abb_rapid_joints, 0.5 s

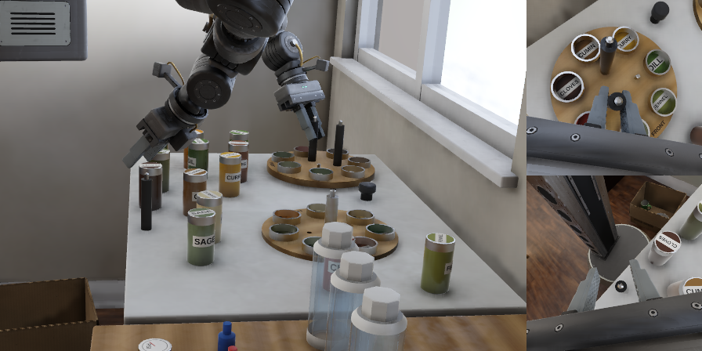R joints 88 60 -124 139 -43 11 -151, 212 -225 133, -44 52 -73, 76 65 0, 44. L joints 87 14 -123 67 -22 12 -92, 672 45 82, 23 -52 -82, -91 -41 0, 17. Torso joints 748. Camera -64 -1497 514, 35 89 -30, 93 -35 5
T_ROB_R: MoveAbsJ [88.4,60.4,-124.2,139.1,-43.5,10.5,-150.5], vmax, fine, tool0;
T_ROB_R: g_MoveTo 43.7;
T_ROB_L: MoveAbsJ [86.6,13.7,-122.9,67.4,-21.8,12.5,-91.7], vmax, fine, tool0;
T_ROB_L: g_MoveTo 17.5;
Set_torso [748.0];

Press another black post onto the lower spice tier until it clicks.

T_ROB_R: MoveAbsJ [86.4,60.2,-124.6,136.1,-43.1,10.7,-153.6], vmax, fine, tool0;
T_ROB_L: MoveAbsJ [86.9,13.5,-122.8,67.3,-22.4,12.7,-91.5], vmax, fine, tool0;
T_ROB_L: g_MoveTo 0.0;
